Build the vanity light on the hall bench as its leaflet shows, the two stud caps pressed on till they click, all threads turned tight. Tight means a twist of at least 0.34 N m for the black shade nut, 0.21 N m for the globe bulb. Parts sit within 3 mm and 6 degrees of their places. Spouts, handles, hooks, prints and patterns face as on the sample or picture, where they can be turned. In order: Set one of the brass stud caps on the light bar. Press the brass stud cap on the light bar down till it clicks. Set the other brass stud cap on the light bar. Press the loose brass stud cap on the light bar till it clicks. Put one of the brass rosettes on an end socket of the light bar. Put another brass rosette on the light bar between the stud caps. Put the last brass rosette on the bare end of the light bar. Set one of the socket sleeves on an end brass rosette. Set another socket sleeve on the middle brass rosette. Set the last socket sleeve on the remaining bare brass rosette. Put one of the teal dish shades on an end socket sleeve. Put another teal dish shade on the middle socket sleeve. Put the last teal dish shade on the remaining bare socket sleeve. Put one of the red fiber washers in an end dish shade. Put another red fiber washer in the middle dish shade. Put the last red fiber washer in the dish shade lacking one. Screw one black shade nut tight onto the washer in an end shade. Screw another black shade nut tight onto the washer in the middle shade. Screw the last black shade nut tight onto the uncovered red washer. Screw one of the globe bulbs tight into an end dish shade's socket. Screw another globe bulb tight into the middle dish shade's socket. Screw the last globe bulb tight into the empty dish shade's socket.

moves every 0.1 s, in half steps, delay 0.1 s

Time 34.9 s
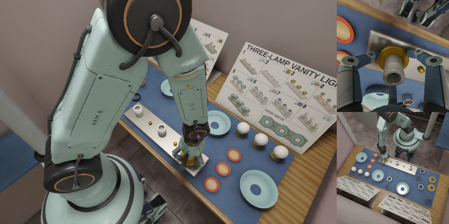C556 R515673314500600500441500581070t500458646i538522646m462522646e490527310

Rt500505499i494496499m506497499
R500498500t500499500i500500501m500500501
R500496500t500498500i502501500m498501500
R500494500t500496500i503502500m497502500
R500480500t500489500i509505499m491505499
R500462500t500489500i508505500m492505500
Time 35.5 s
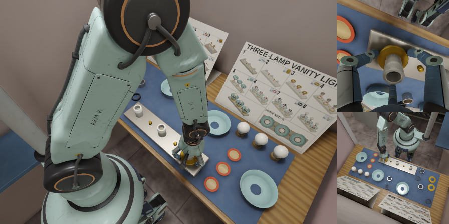C556 R515671314500600500441500581076t500455646i540523647m460523647e488525309

R498434502500502500500
R494414508500504500500
R474424533
R455450564500502500500
